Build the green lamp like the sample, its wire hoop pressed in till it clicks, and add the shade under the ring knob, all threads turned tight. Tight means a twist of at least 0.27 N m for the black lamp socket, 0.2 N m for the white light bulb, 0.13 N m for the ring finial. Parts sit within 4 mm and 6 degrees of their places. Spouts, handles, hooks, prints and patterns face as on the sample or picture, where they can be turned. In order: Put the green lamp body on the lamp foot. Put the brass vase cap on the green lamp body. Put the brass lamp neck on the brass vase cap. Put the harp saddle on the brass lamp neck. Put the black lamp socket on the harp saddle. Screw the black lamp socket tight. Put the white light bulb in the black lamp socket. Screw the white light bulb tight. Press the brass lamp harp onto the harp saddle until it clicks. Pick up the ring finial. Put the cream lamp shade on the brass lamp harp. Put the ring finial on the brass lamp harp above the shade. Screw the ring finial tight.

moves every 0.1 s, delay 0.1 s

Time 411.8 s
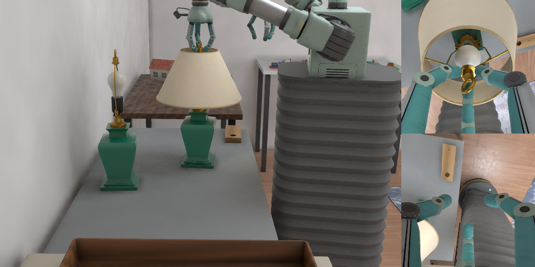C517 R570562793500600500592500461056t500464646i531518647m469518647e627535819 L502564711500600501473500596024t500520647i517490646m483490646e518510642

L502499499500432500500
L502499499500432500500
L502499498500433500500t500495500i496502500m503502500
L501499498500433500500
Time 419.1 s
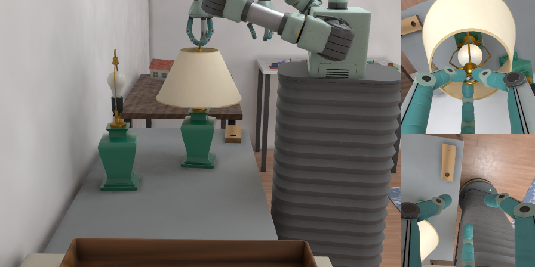C517 R570562793500600500592500461056t500464646i531518647m469518647e627535819 L503559712500600500524500403012t500516644i511494642m489493643e516518645

Lt500505503i507496504m492496504
Lt500511506i511493507m489493506
L502498498t500513506i513491507m488492506
L502499498500498500500t500498501i505497502m496497502
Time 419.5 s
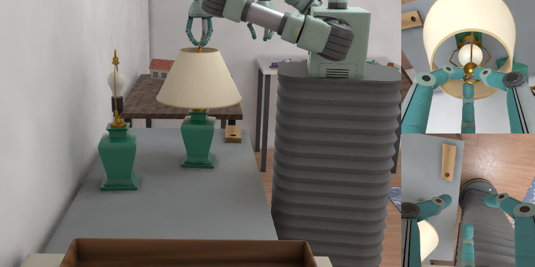C517 R570562793500600500592500461056t500464646i531518647m469518647e627535819 L503559712500600500528500404022t500519647i516491646m483491646e516518646

L502499499501495500500t500492497i491505496m509505496
L502499499501493500500t500478489i474515484m527516484
Lt500497500i496502500m504503500
Lt500503502i504498503m497499502
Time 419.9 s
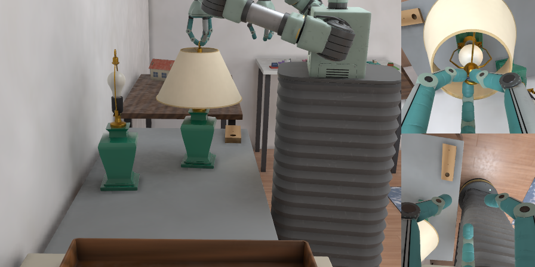C517 R570562793500600500592500461056t500464646i531518647m469518647e627535819 L503559713500600500533500405002t500508642i507497641m491495643e516518645

Lt500494497i490505495m513506493
L502499498500503500500t500478486i474515479m528515478
L501499498500508500500
L502498498500519500500t500487492i481510486m521511484
